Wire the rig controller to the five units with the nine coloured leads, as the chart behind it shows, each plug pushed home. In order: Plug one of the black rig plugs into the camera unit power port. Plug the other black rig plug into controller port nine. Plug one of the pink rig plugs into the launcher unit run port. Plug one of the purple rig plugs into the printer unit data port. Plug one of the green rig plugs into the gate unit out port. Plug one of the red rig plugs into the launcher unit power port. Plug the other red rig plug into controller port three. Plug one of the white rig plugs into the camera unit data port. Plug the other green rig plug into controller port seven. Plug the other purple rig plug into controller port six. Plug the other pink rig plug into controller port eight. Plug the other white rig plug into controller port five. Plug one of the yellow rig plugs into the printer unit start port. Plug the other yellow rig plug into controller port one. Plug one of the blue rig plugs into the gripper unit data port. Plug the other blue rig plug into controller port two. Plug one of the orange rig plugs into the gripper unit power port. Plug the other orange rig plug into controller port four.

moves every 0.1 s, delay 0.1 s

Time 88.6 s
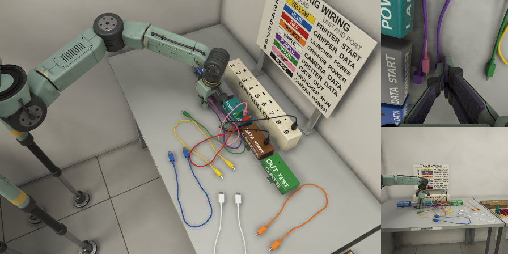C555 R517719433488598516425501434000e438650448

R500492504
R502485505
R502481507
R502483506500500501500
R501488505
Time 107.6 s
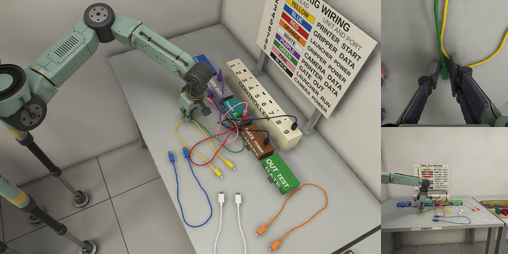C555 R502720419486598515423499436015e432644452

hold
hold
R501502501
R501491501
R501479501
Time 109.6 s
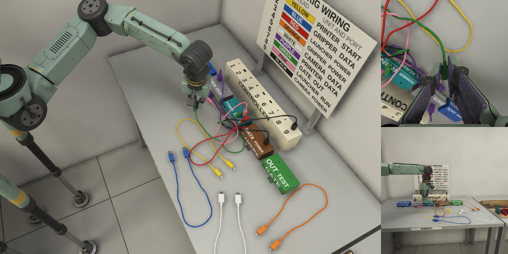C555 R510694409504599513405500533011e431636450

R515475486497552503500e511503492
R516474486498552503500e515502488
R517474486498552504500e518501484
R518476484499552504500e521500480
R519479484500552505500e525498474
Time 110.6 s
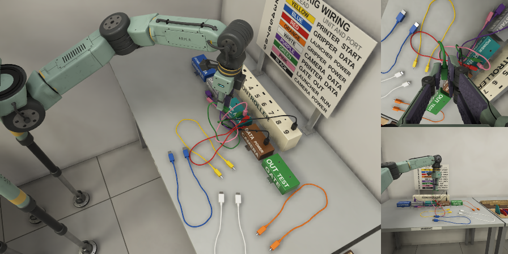C555 R529674392495600503556501583011e453637426

R527501474510551504500
R527501473512551503500
R527500473515550501500e512496454
R528500471521547499500e506494459
R528501469526545495500e503493470
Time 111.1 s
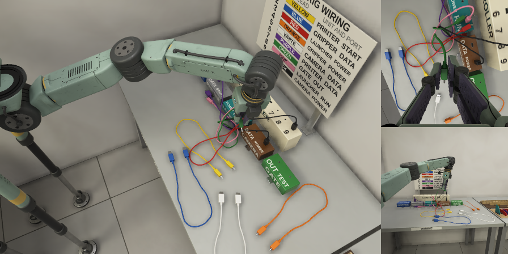C555 R543674379498597525600500508011e464636399

R527502467528543491500
R526503468529542486500
R525504470527541482500
R524511473525540479500e496500526
R520526480522534476500e498511530
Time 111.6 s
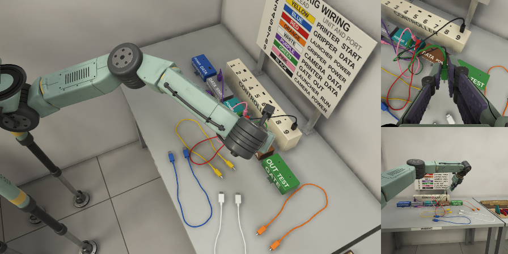C555 R556675363543573554578500438011e464633392

R515544488518526475500
R511557495514519477500
R509555501510512481500
R515543507507507486500
R524530511504504491500e506523494
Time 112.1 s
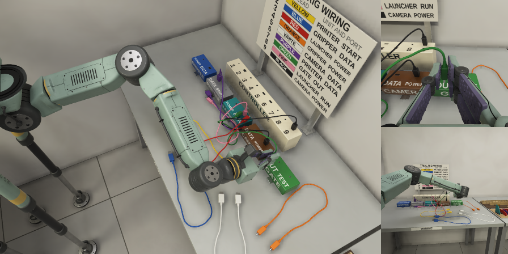C555 R564695358584531544546500411011e466644401

R526515513502502496500
R520505510
R511501506
hold
hold
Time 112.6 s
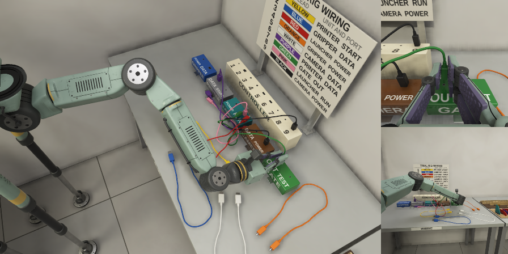C555 R575704363588522542543500410011e467652399

hold
R499504501
R499508501
R499511500
R500510500
R500512500500500500500
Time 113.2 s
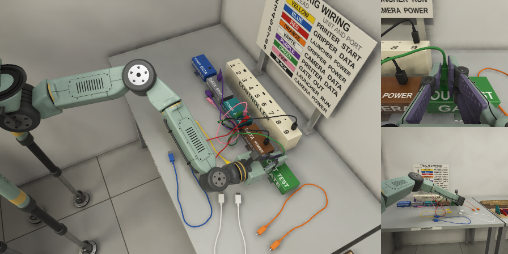C555 R574706363588522542543500410011e467653399

R500515500
R500515500
R500518500
hold
hold
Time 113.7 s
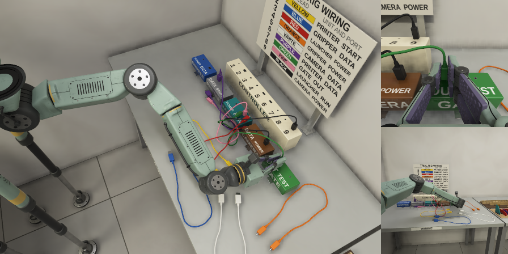C555 R574709363588520542543500410011e468656398

R500507500
R500501500
R500500500
R500500500
hold
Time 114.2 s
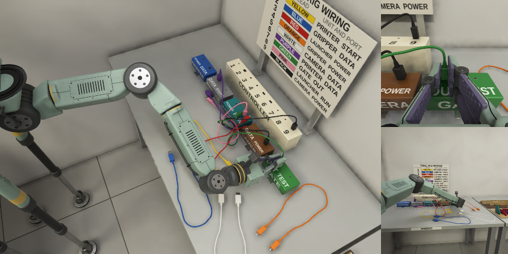C555 R574709363588521542543500410011e468655399

hold
R500500500500500501513
R500501500
hold
R499500500
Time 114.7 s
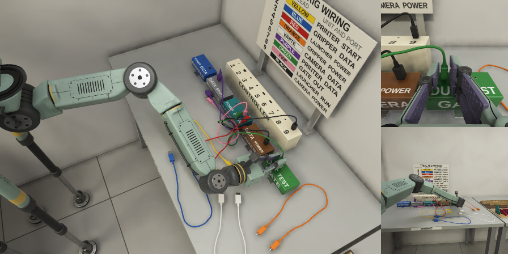C555 R574709363588522542543500410021e468655399

R493498497
R486495493499500502500e498489503
R480482491494499512500e494472509
R477467491488498524494e490461515
R479455492484496532500
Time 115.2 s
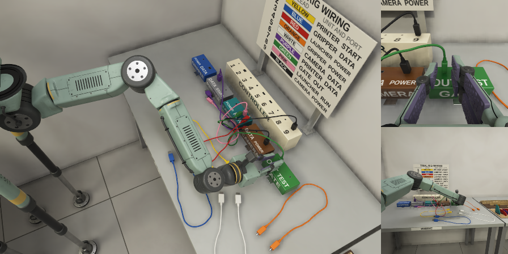C555 R568704360585533541544500410024e467650401

R482454495482492535500
R487455501480484532500
R489457506479477529500
R487463511479472524500
R484469514480468520500
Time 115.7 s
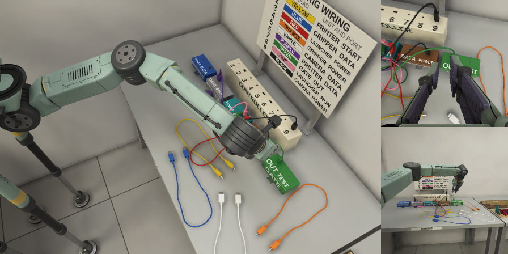C555 R560682361543583536565499424018e464637398

R480478519483465514500
R476485523485461509500e499494490
R475494527489460505500
R476497528492459503500
R478500528493458501500
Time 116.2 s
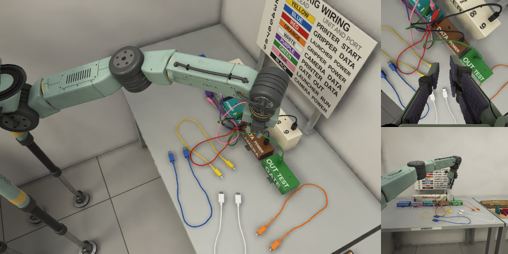C555 R549673371506597525598499480018e465635390

R481501527493458500500
R482501528492458499500e492500535
R482501526492459498500e489499540
R481501526493458497500e485500545
R480504524494458496500
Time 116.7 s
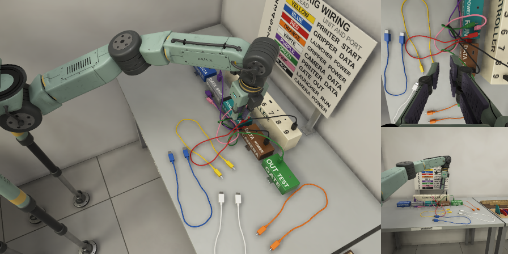C555 R539673385494599511586499551018e462636407

R482510521496458496500
R486517515497459496500e483508537
R489525510498458497500e487510529
R492531506498458498500e489512523
R495537504499458498500e492515519
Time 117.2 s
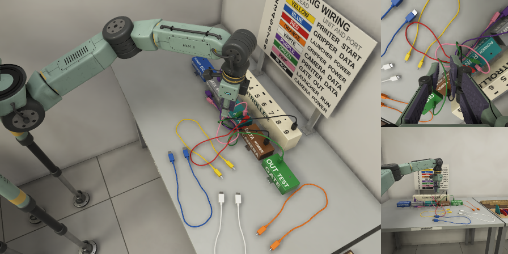C555 R531681393498600502529499596018e453639427

R496543503500458498500e493518517
R497547502500464498500e494520515
R498550501500472499500e498523510
R499542500499482500500e500519506
R499530499499490500500
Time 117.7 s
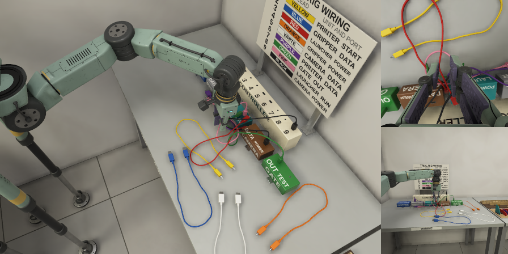C555 R530704394500600501467499595018e450648435

R500516500500495500500
hold
hold
hold
R505501500
R510504499
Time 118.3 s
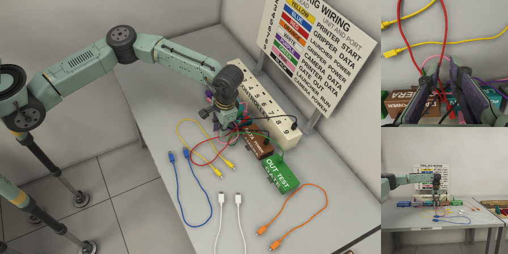C555 R530710394499600500461499592018e450652436

R513509498
R512512499
R507511499
R503509500
hold
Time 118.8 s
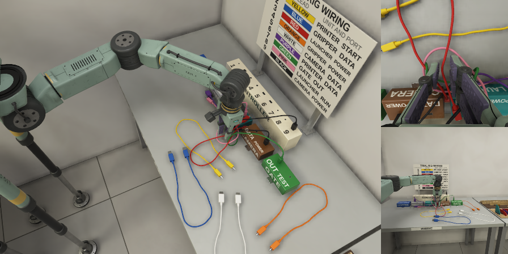C555 R535714393499600500462499592018e454655432

R500502500
hold
R500500500500500499482
hold
R500500500500500500500
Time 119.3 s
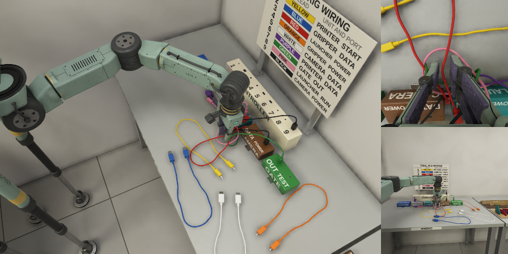C555 R535716393500600500462500592018e453656432

hold
R500500500
hold
hold
hold
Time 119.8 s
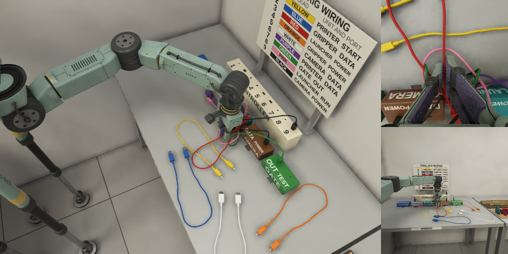C555 R535716393500600500462500592003e453656432

hold
hold
R496496499
R491491497
R483487494e490490511
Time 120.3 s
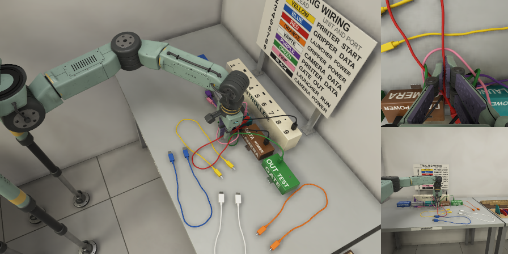C555 R535715393500600500462500592002e453655432

R475486493e488488514
R468482495e484488518
R465478498e482487519
R463474502e478486521
R462473508e474483522
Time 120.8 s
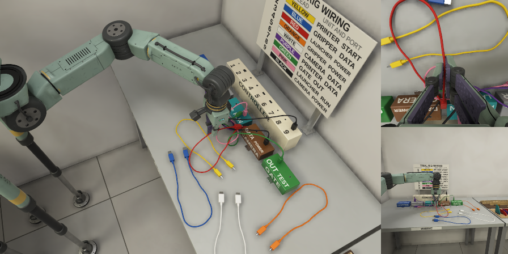C555 R522707391501600501462500592002e446650440

R462482519
R466495529
R471509536
R476518536e469511524
R479526529e472512520
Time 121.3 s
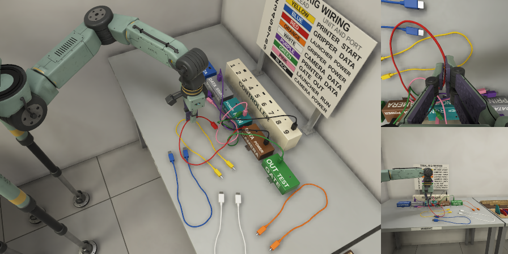C555 R504701401501600500462500592002e430647454

R480530520e476512516
R480532510
R482530503
R486526499
R490518499500500500532
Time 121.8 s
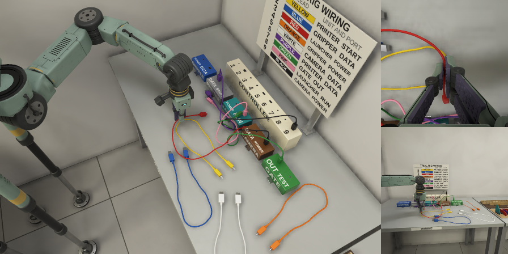C555 R493716410500600500462500592002e419654461

R495510499
R498503500
hold
hold
hold
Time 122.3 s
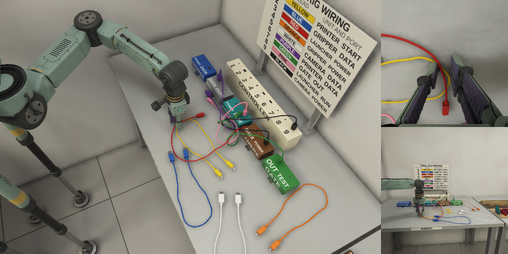C555 R491720410500600500462500592026e417657463

R500499500
R500491500
R502482501e500489499
R512477506501499497500e501485498
R524479511503498493500
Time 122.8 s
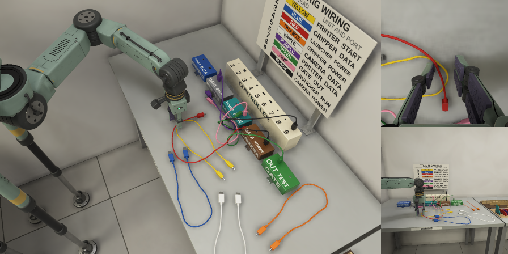C555 R491717410500600500462500592034e417655462

R533486515505497490500
R536492516505497489500
R532496515504497490500
R524498511503498493500e505497497
R513499506502499496500
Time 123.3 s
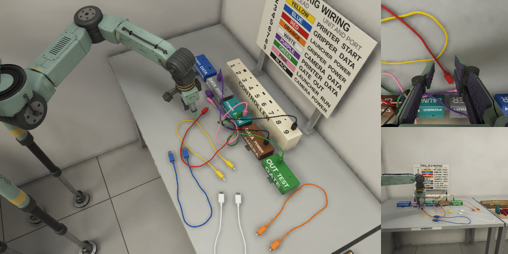C555 R506710417515599507457500590034e420652461

hold
hold
R500500500
R501500500500499499524
R503499502500493500500
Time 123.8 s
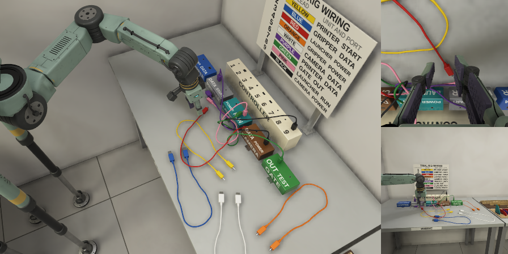C555 R509710419518598509457500590034e421651460

R506498504500486500500
R510497506500477500500
R513497508500471500500e515493490
R512500508500473500500
R509504506500480500500
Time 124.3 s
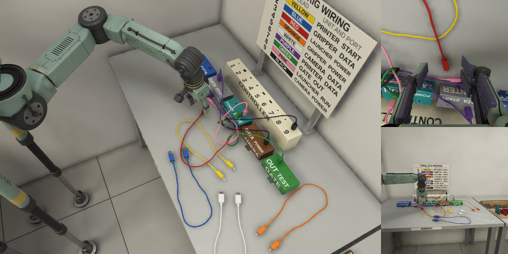C555 R513709421515598514432500574058e425649457

R504504503501489500500
R502502501
hold
hold
R500508500500500500476
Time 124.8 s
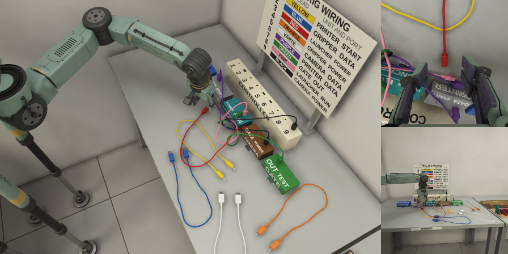C555 R515710423512598517420499559058e429649455

R500515500
R500522500
R500524500
R499520500e500508501
R499513500e499503501
